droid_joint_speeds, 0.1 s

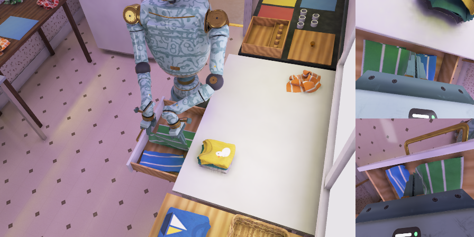R joints 29 -8 -26 68 142 105 88, 500 -75 809, 19 -9 -98, -98 6 -20, 2. L joints 60 12 -90 64 70 -98 1, 514 145 810, 21 35 -91, 98 -5 21, 2. Torso joints 407. Base. Camera 1394 569 2279, -55 -27 -79, -30 95 -11

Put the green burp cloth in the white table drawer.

[-0.51, 0.11, -0.12, 0.57, -0.11, -0.18, 0.19, 1.00, -0.18, 0.21, -0.14, 0.52, -0.29, -0.07, 0.50, 1.00, -0.003, 0.000, 0.000, 0.00]
